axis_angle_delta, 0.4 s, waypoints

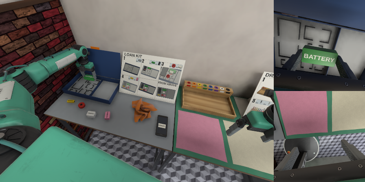R 452 -273 233, 1 0 -100, 22 -98 0, 110. L 608 638 98, -1 -1 -100, 14 -99 1, 84. Base. Head 24 46. Camera 128 33 658, 63 28 -73, 40 -92 0

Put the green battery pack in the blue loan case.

right position: 0.0 -0.1 0.0; rotation: 0.82 0.51 -0.24 0.4
left position: 2.2 2.6 -1.0; rotation: 0.88 0.11 -0.46 0.5; gripper: 7.4
base: 0.0 0.0 0.0
